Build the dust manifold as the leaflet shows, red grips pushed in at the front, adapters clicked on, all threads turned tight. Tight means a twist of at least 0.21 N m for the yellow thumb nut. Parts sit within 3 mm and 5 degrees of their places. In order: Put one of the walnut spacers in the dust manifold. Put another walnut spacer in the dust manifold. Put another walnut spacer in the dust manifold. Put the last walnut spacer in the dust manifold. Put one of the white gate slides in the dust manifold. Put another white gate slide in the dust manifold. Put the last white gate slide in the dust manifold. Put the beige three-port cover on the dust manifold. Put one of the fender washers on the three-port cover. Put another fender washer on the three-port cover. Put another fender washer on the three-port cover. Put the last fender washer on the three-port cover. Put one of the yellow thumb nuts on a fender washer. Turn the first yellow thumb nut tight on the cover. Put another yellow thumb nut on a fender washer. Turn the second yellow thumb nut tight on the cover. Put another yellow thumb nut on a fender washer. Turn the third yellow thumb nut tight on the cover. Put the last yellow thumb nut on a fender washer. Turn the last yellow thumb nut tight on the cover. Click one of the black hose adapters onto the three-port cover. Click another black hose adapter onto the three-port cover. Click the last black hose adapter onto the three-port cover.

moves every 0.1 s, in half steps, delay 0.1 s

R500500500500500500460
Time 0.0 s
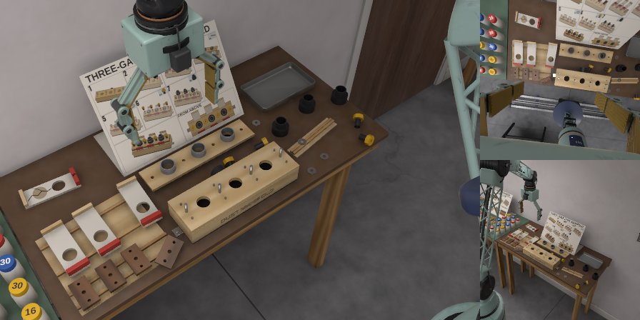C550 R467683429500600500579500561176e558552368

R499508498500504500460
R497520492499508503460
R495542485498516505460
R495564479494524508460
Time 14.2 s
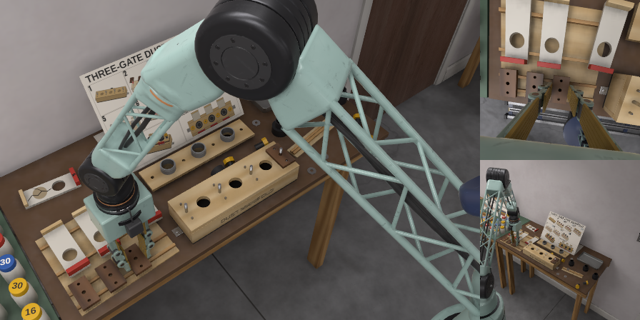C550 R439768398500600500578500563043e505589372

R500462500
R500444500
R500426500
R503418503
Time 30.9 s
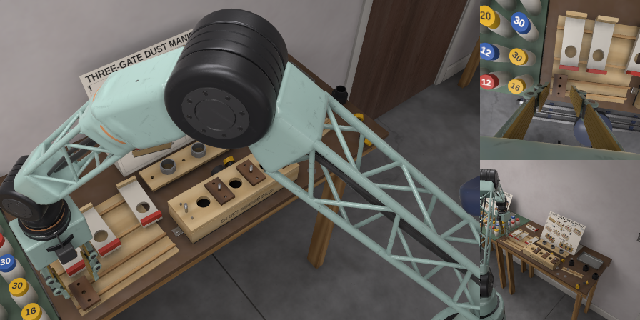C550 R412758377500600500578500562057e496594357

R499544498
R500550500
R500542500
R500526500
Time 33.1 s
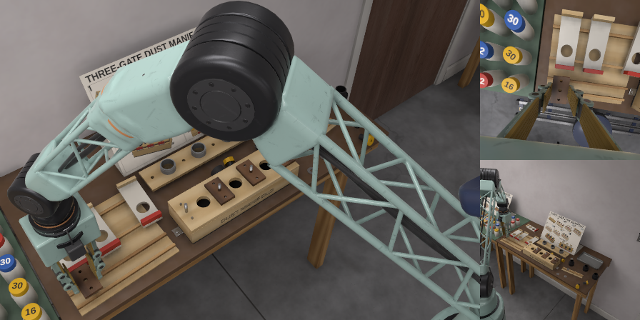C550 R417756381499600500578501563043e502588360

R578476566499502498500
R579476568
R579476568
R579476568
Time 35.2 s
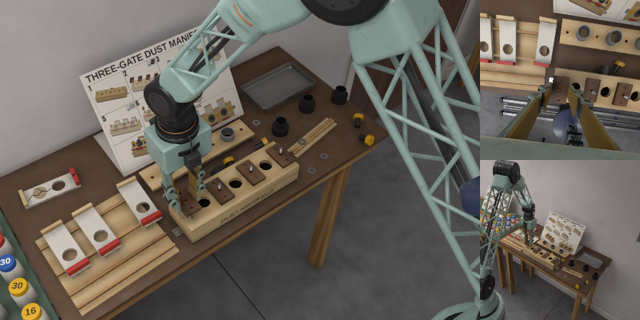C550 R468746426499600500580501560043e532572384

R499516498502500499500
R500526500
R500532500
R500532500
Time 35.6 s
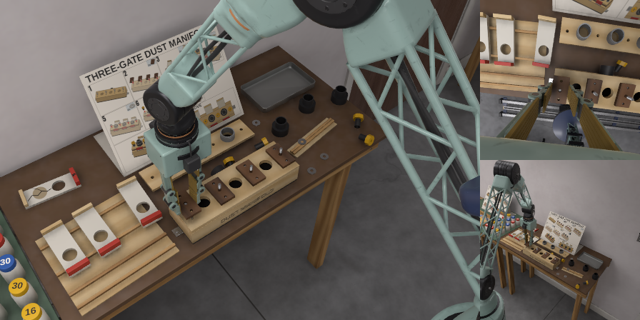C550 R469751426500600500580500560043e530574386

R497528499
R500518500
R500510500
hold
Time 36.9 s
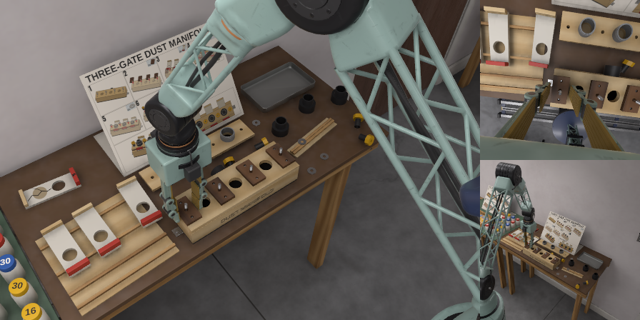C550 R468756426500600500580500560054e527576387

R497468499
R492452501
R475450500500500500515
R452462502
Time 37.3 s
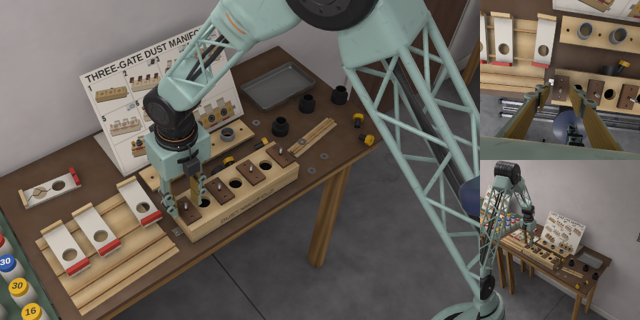C550 R467748426499600500580500560054e531572384

R428484500
R409506500499498498500
R397518502
R392522501501498502500
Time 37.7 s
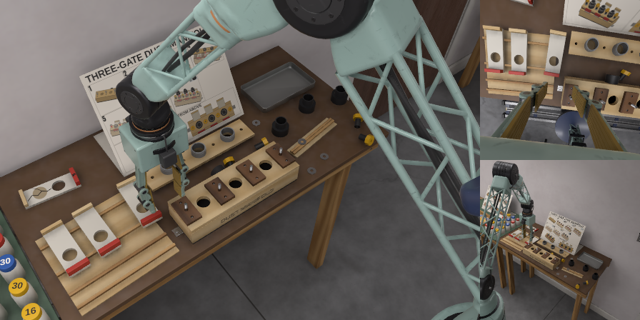C550 R451745426501600500580499560069e521580383

R394522501
R394522501501498504500
R393522503501498504500
R392520501501496504500
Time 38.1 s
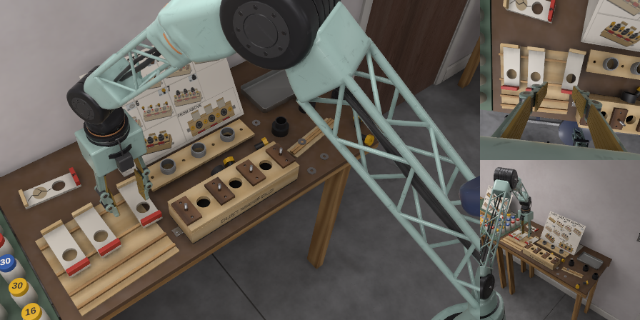C550 R428750426502600500579499561069e507593384

R401524501
R414530502
R435530501
R460526501
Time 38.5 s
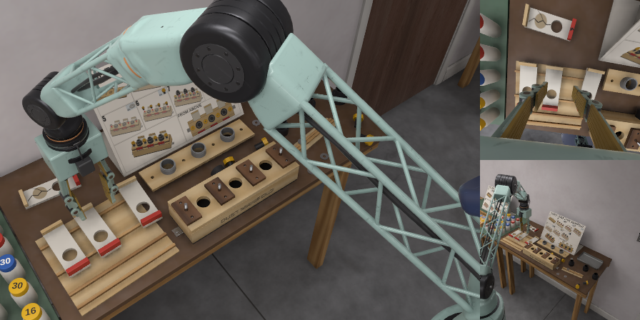C550 R409754426502600500578498562069e496606384

R481518500
R494510502
R500504500499498504500
hold
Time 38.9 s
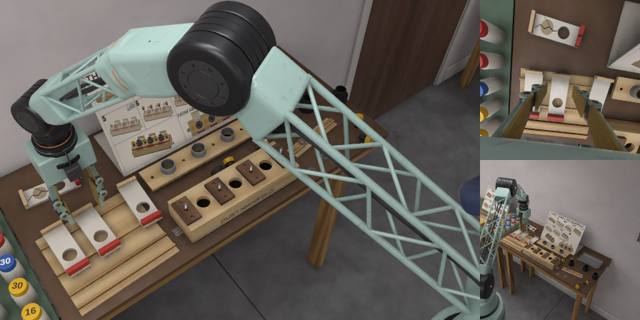C550 R405758426501600500578499563069e494608385

hold
hold
R500510500
R500522500500502500500
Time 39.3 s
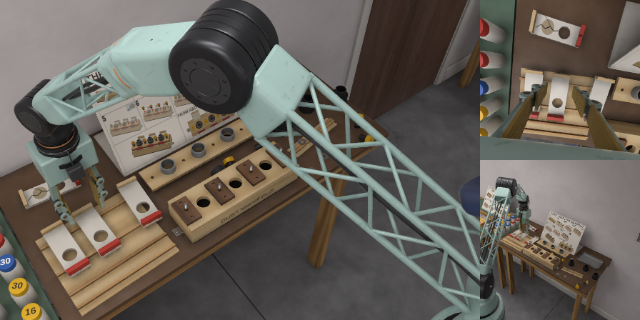C550 R405758426500600500578500563069e495608385

R498540501
R501550502
R500544500
R500526500
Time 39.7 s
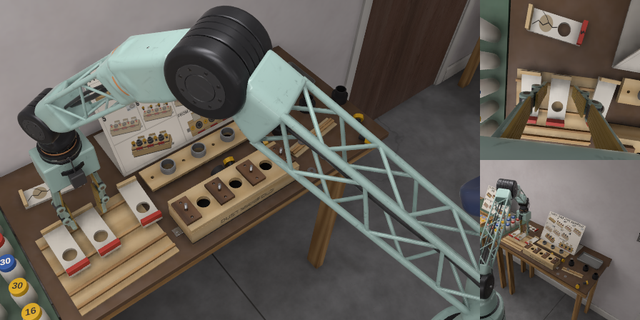C550 R405767426500600500578500562069e492613386

R500508500
hold
hold
R500500500500500500477
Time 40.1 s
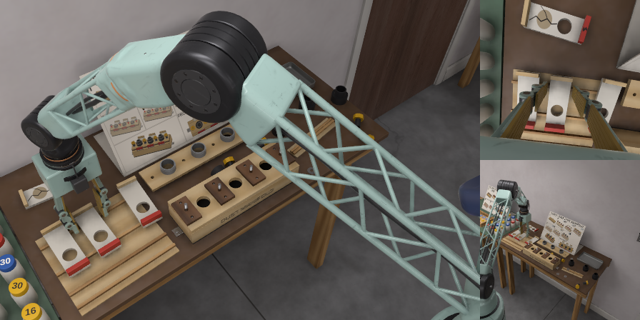C550 R405769426500600500578500562069e491614386

hold
hold
hold
hold
hold
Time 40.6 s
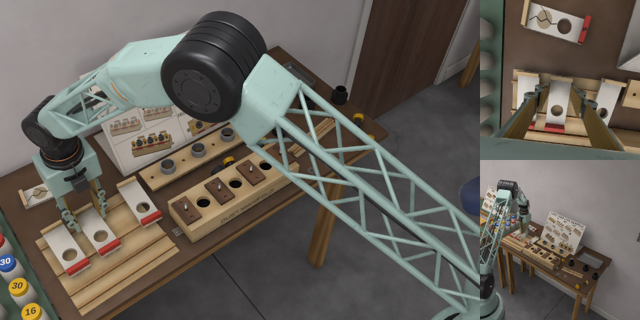C550 R405769426500600500578500562055e491614386

R500498500
R500490500
R500478500
R500456500
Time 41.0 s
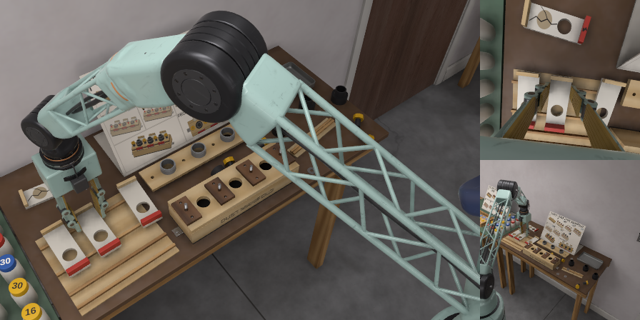C550 R405767426500600500578500562055e492613386

R500438500
R502418499
R507412502
R525420510
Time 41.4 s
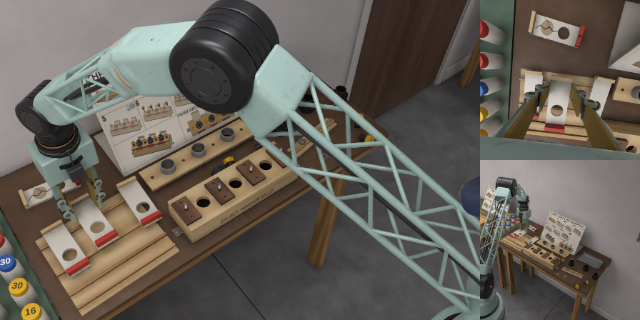C550 R405753426499600500578500562055e497604384

R548440522
R574466536
R592484544
R603496547499502498500
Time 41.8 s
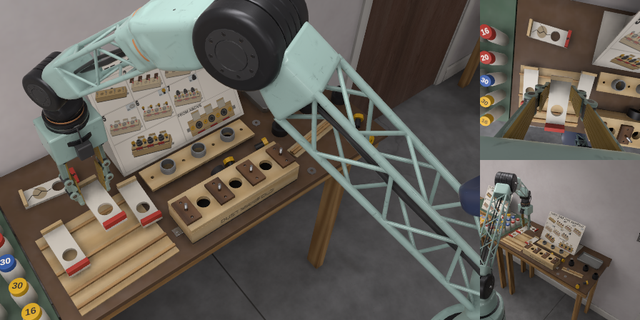C550 R417742432499600501578501562055e508593386

R604498549
R604496549
R604496549
R606496548501502496500
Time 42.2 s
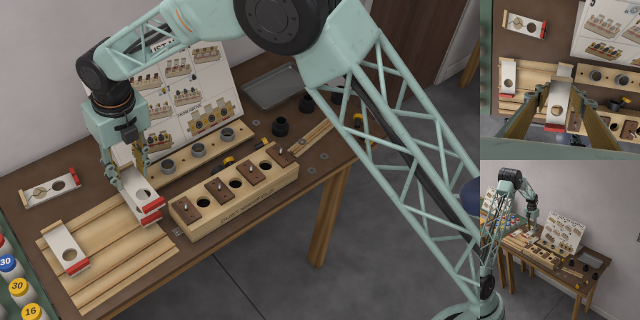C550 R437742441498600500579502562055e518586391

R604496549
R604498549
R604498549
R606496548499502496500
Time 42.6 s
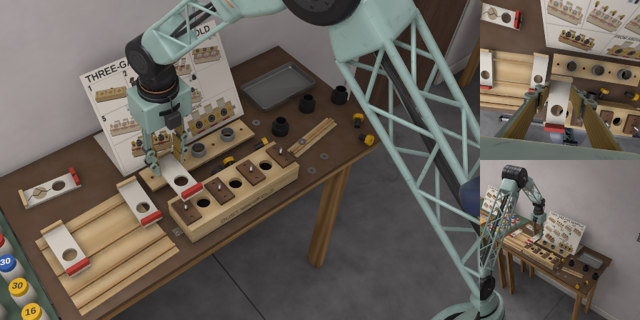C550 R462741453498600500579501561055e534577398

R606496548
R604496549501502496500
R602498549
R604498549
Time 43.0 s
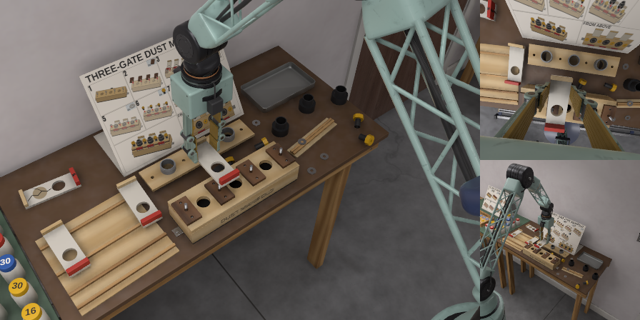C550 R484741463498600500580502560055e546573403

R603498547
R594508544
R579522538501502496500
R553542526
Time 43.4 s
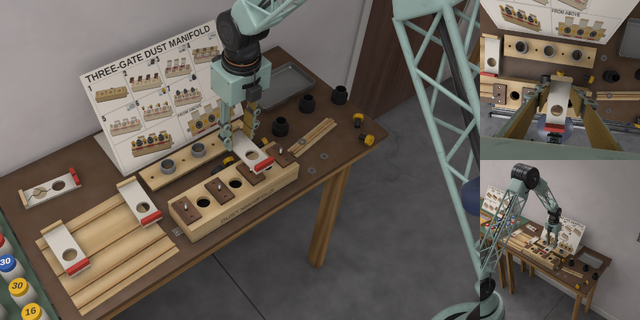C550 R505742473498600500580502560055e557571410

R528552514
R509546507
R503528501
R499512498
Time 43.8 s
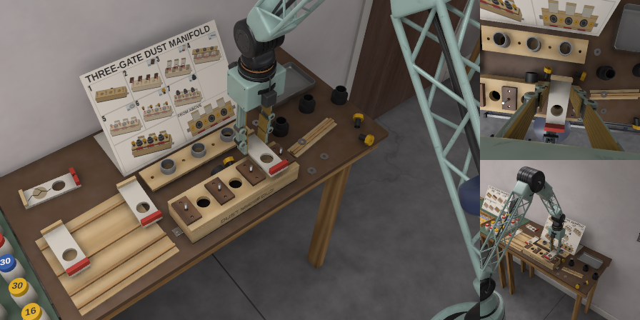C550 R511751476500600500580500560055e555576415

hold
hold
hold
R498504505495500498500
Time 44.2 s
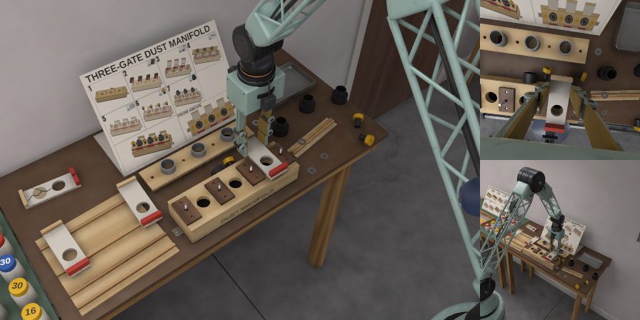C550 R511752475500600500580500560055e555576415

R496506508490500495500
R496510508489500493500
R499508503492498494500
R498510501
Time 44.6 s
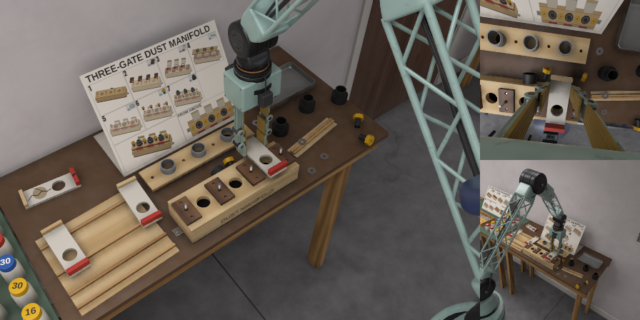C550 R510753477504600494580501560055e552580419

R500510500500500500500
R500510500505500502500
R502508499506500504500
R501504497506500504500
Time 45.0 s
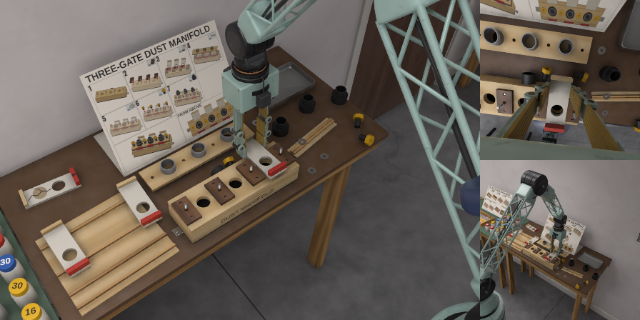C550 R510756477504600495580500560055e552581419

R501502497506500504500
hold
R500504500
hold
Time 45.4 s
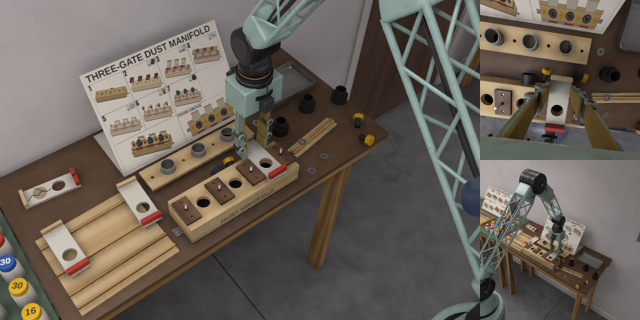C550 R510756476501600499580500560055e553579418

hold
R500504500501500502511
hold
hold
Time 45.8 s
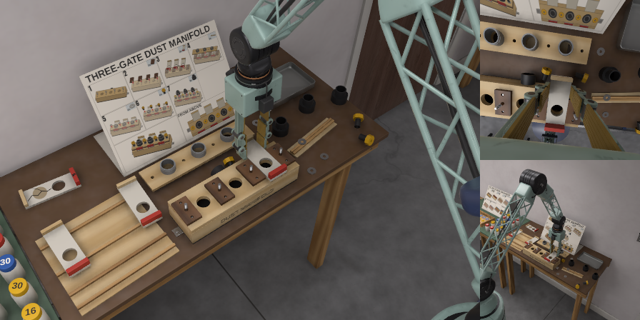C550 R510756476501600498580500560055e553579418

hold
R500498500
R500490500
R498476501
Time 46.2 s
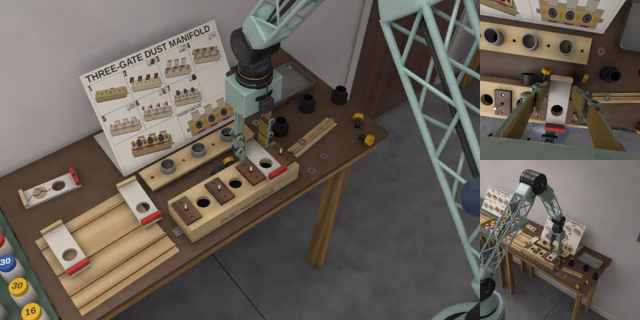C550 R510756476501600498580500560066e553579418

R492456496
R482444491500500500503
R459452478
R433474466
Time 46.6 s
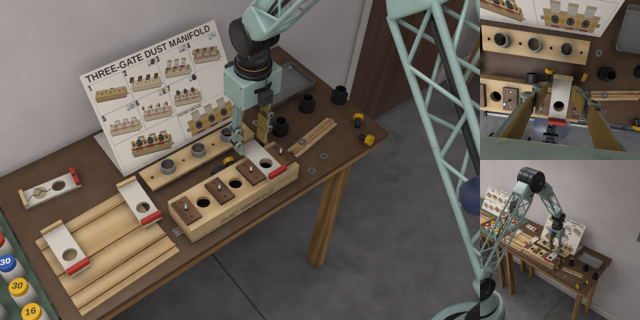C550 R507746475500600499580501560066e554574412

R410498455
R401508447
R399512446
R397514447501498502500
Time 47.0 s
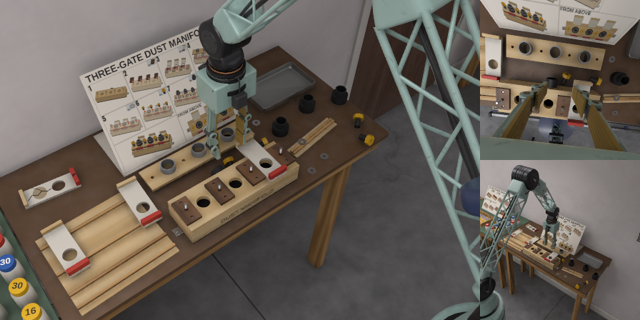C550 R489745465502600498580499560069e542577406

R398512449
R399512446
R399514446
R397512447499498504500
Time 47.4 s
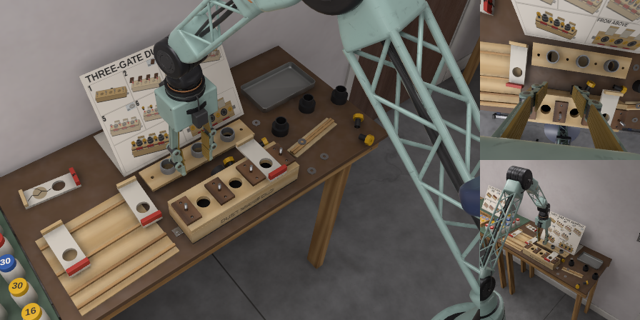C550 R467748454502600499579499561069e529582399

R398514449
R399512448
R399512448
R397514447499498504500
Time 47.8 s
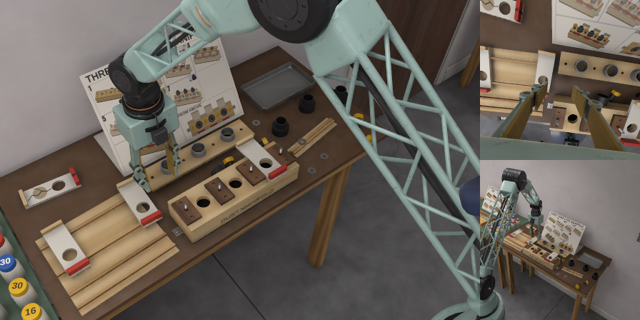C550 R445750442502600499579499561069e516589393

R397514447
R398514449
R399512448
R397512447
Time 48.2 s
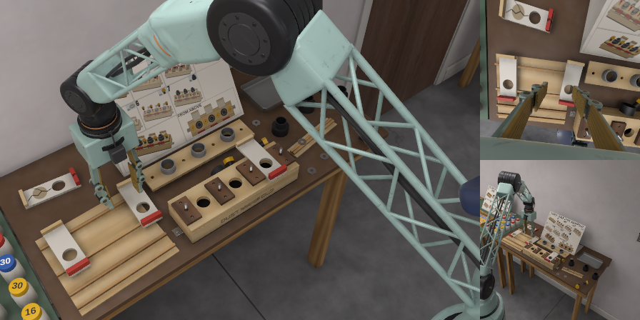C550 R423753431502600499579499562069e503598387

R397514447500498506500
R399514448
R405512451
R410512453
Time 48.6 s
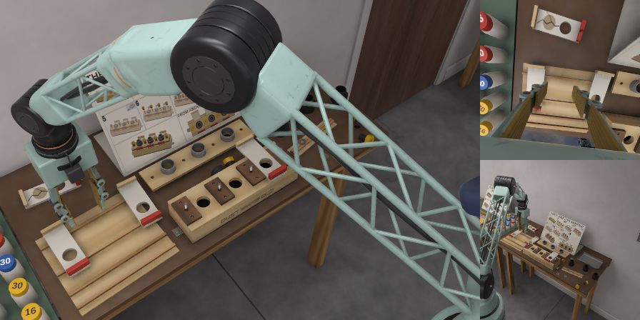C550 R404755421502600500578499563069e494607382

R431510465501500504500
R454508478
R478504493
hold
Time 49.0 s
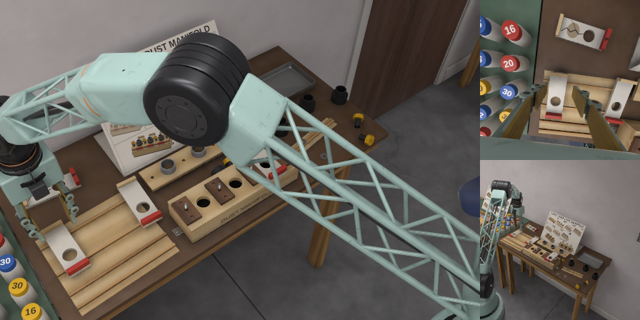C550 R389757413501600500578499563069e485617377

R500498500
R500498500
R500502500
R500512500
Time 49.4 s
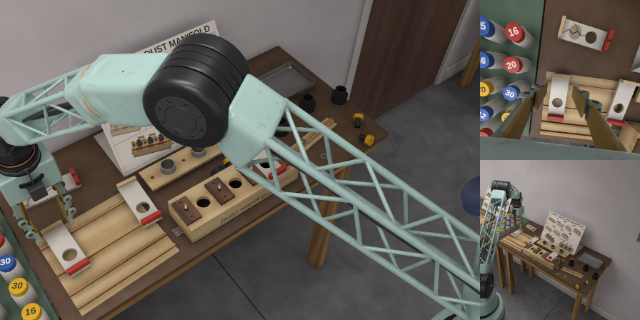C550 R389757413500600500578500563069e486616377

R500524500
R500542500
R500552500499498503500
R499544498
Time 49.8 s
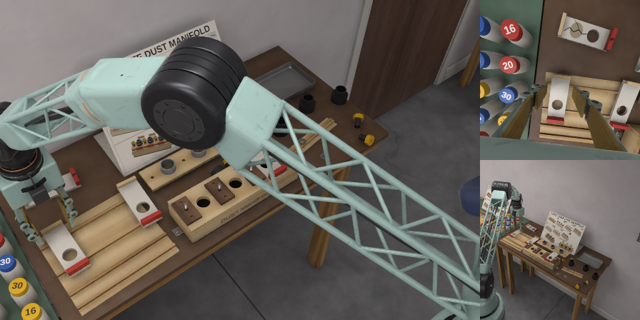C550 R389763413500600500578500563069e484620378

R500526500
R498508501
hold
hold
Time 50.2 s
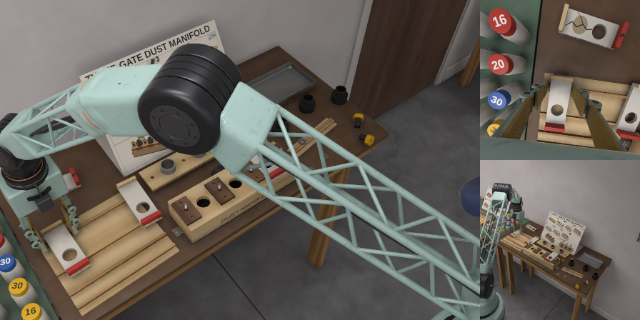C550 R388769413499600500577501563069e483622378

R500500500500500500477
hold
hold
hold
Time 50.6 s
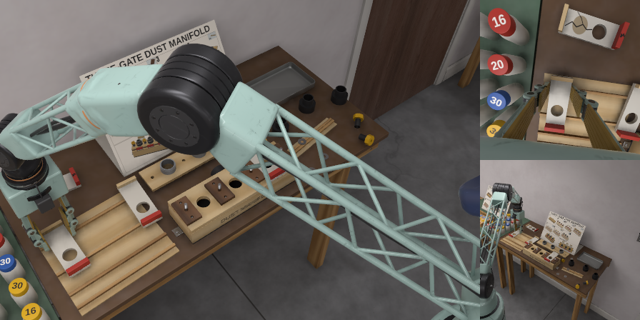C550 R388769413499600500577501563055e483622378

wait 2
R500498500
R502490499
R502476499
R505458502
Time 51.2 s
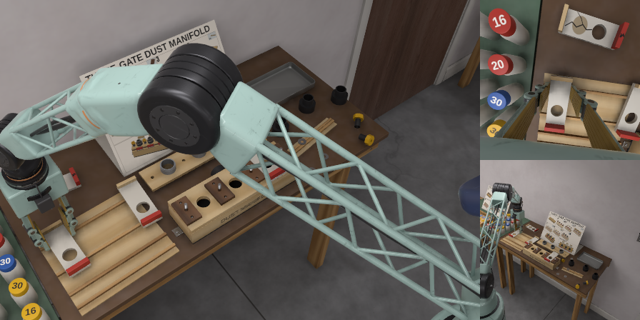C550 R389767413499600500577501563055e484620378

R513446506
R535450515
R559458528499502498500
R583468539
